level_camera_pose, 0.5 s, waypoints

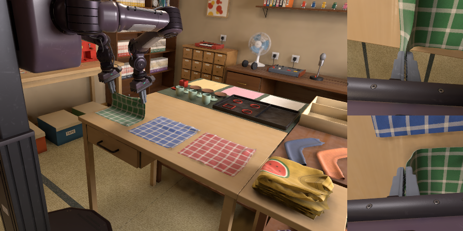R -127 450 1228, 13 98 17, -59 22 -78, 3. L -316 450 1360, 13 98 17, -60 22 -77, 3. Base. Camera 1332, 2 39 92, 100 -6 0
R468613557513598517441522422003 L421613590513598517440522423003 B500500500

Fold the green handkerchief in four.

R464617552520594527443534425000 L417618585521594527442535426000
